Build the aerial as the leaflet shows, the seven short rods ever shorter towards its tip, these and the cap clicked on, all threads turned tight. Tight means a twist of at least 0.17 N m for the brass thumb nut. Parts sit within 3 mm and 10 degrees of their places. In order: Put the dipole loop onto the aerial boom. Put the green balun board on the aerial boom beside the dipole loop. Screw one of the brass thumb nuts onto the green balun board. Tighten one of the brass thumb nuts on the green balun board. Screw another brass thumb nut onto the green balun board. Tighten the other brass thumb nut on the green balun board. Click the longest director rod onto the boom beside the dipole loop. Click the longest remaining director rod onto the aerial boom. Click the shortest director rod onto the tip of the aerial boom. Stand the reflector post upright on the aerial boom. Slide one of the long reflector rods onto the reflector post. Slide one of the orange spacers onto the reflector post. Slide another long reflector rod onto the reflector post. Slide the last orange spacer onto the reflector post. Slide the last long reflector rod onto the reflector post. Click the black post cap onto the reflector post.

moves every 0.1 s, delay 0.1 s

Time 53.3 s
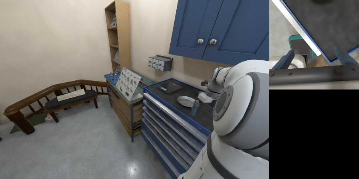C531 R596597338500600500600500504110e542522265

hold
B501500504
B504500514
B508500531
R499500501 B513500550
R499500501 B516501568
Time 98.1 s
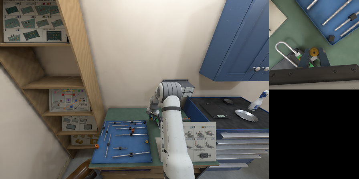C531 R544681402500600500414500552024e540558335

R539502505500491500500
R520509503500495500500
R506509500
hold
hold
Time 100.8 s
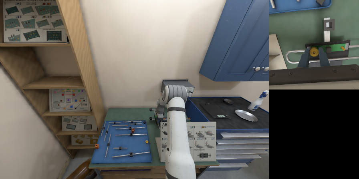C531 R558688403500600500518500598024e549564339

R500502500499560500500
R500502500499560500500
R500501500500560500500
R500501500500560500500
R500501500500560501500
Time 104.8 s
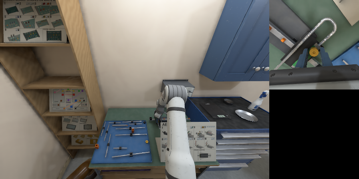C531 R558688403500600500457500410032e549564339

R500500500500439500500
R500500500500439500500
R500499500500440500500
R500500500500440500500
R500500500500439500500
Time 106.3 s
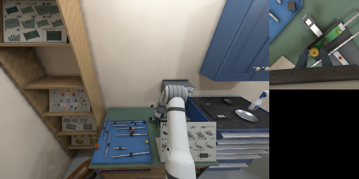C531 R558688403499600500539500592032e549564339

R500500500500439499500
R500500500500443499500
R500500500500463500500
R500499500500484500500
hold
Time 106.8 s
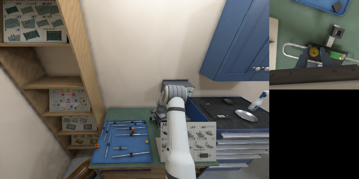C531 R558688403500600500458500591032e549564339

hold
hold
R500500500500501500468
hold
hold
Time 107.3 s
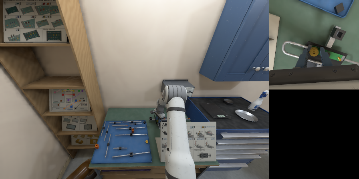C531 R558688403500600500456500590031e549564339

hold
R500500500
hold
R500500500500512500500
R500500500500535500500
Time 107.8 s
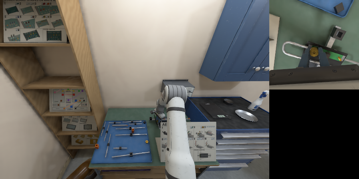C531 R558688403500600500456501590022e549564339

R500500500500553500500
R500500500500560500500
R500500500500561500500
R500500500500561500500
R500500500500561500500
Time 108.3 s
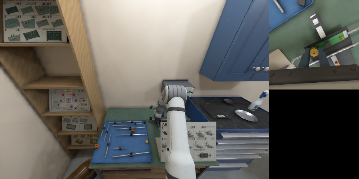C531 R558688403500600500546500589022e549564339

R500500499500561500500
R500500499500561500500
R500500499500561500500
R500500499500561500500
R500500499500561500500
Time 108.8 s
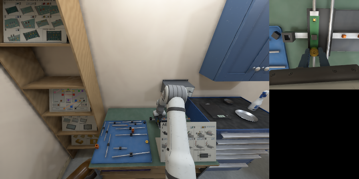C531 R558688403500600500600500492022e549564339

R500500499500561500500
R500500499500561500500
R500500499500561500500
R500500499500561500500
R500500499500561500500
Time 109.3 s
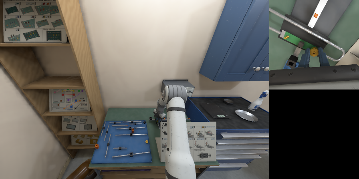C531 R558689403500600500541500409022e549564339

R500500500500561501500
R499500500500560501500
R499500500500560500500
R500500500500561500500
R500500500500561500500
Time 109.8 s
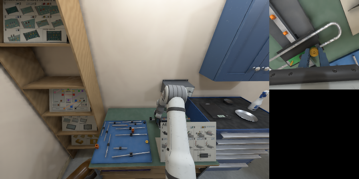C531 R558689403500600500441500420022e549564339

R500500500500561500500
R500500500500561500500
R500500500500549500500
R500500500500526500500
hold
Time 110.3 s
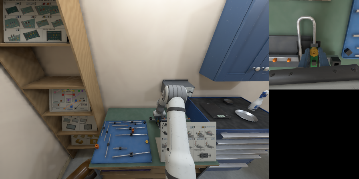C531 R558689403500600500400500493022e549564339

hold
hold
R500500500500500500510
hold
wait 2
R500500500500487500500
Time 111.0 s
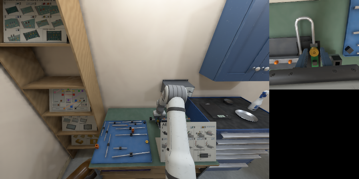C531 R558689403500600500400500493032e549564339

R500500500500465500500
R500500500500447500500
R500500500500440500500
R500499500500439500500
R500499500500440500500
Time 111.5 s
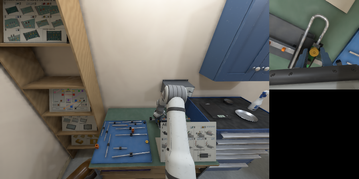C531 R558689403500600500430500428032e549564339

R500499500500440500500
R500500499500440500500
R500500499500439500500
R500500500500439500500
R500499500500440500500
